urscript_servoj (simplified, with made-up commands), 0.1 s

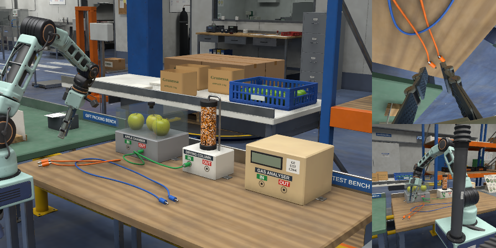R joints -5 29 16 95 15 66 -117, 447 229 142, -26 29 -92, -77 -64 1, 32. Torso joints 287. Base. Camera -739 -1525 651, 72 66 -22, 67 -74 0
servoj([-0.0822, 0.5030, 0.2797, 1.6638, 0.2596, 1.1558, -2.0495])
rq_move(197)
set_torso([0.287])
set_base([0.000, 0.000, 0.0000])

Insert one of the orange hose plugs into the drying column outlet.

servoj([-0.1856, 0.5613, 0.3020, 1.6274, 0.2178, 1.1608, -2.1038])
set_base([0.000, 0.000, 0.0001])
